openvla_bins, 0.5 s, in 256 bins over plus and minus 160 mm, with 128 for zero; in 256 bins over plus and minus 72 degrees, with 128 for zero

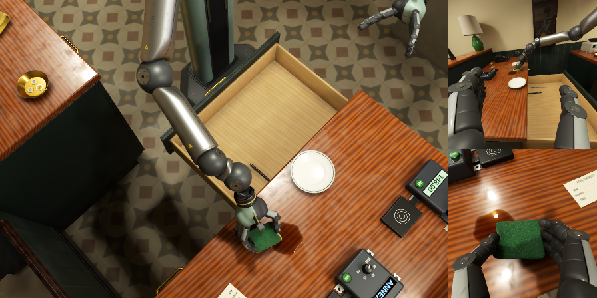R 111 256 1183, 33 79 52, -88 45 -12, 72, tips 0 -49 145, 23 36 146, 0 40 147, -23 42 147. L 462 -321 1152, -64 75 -16, -73 -53 43, 126, tips 0 76 145, 23 -74 147, 0 -74 147, -23 -74 147. Camera 1420, -3 -33 -94

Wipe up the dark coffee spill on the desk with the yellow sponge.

167 111 141 128 128 128 118 128 128 128 128 128 128 128 128 128 128 128 128 128 128 128 128 128 128 255 128 128 128 128 128 128 128 128 128 128 128 128
